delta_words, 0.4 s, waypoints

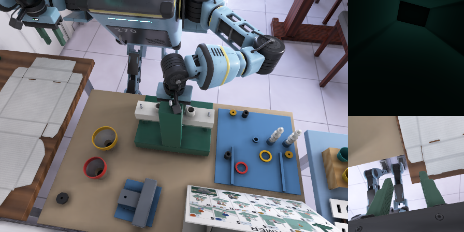R -427 548 634, 0 100 1, -99 0 14, 43. L -3 689 432, 0 100 -1, -99 0 15, 50. Base. Camera 871, -1 86 51, 100 1 0

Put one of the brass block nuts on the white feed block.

L right 16 up 37 away 7 cw 2 open 3
